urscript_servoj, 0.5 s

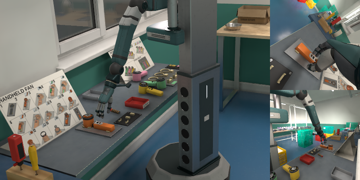R joints -95 75 77 -11 -14, -3 646 81, 14 5 -99, -28 96 1, 44, tips 15 18 124, 21 76 125, 4 76 125. Torso joints 795. Base. Camera -1510 1743 939, 70 -61 -37, -67 -74 -6
servoj([-1.6587, 1.3172, 1.3503, -0.1948, -0.2493])
rq_move(139)
set_thumb([0.015, 0.018, 0.124])
set_index([0.021, 0.076, 0.125])
set_middle([0.004, 0.076, 0.125])
set_torso([0.795])
set_base([0.000, 0.000, 0.0000])

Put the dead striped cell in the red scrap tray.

servoj([-1.5430, 1.1911, 1.7689, -0.4757, -0.2364])
set_index([0.021, 0.075, 0.125])
set_base([0.000, 0.000, -0.0001])
